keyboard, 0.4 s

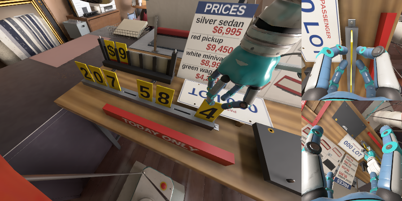R 377 -173 32, 0 100 0, -91 0 41, 126, tips 0 -73 123, 72 0 123, 0 72 123, -72 0 123. L 177 198 170, -1 100 0, 37 0 -93, 28, tips 0 21 123, 20 0 123, 0 -21 123, -21 0 123. Base. Head 24 50. Camera 322, 0 77 64, 100 0 0

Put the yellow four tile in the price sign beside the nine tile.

L> f16 x10 thumb 0 -4 1 index -3 0 1 middle 0 4 1 ring 4 0 1
